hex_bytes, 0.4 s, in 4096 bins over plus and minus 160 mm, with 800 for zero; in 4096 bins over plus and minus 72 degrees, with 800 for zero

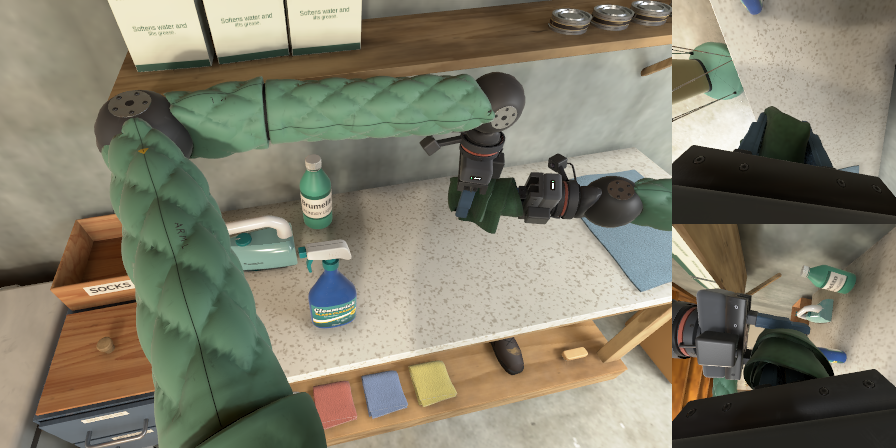R 259 488 519, -96 14 26, 23 89 39, 5. L 231 511 524, 0 100 1, 26 -1 97, 43. Base. Camera 804, -2 73 68, 100 2 0

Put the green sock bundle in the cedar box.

800800800800800800FFE7FF7FD806803801801C60800800800
